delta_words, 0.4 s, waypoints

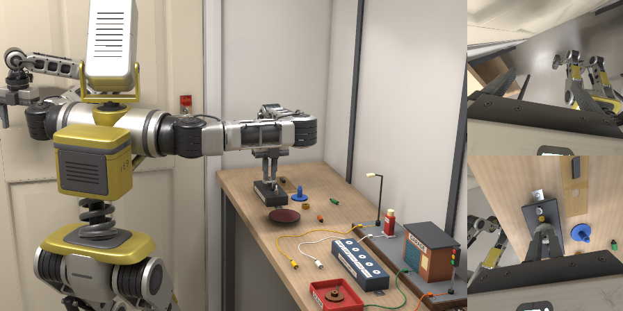R 120 777 1972, 0 100 0, 97 0 26, 14. L -643 601 1932, 0 100 0, 95 0 -32, 110. Base. Camera 846, 0 34 94, 100 -1 0

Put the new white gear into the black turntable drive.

R down 15 tipaway 0 close 14 L right 0 B500500500
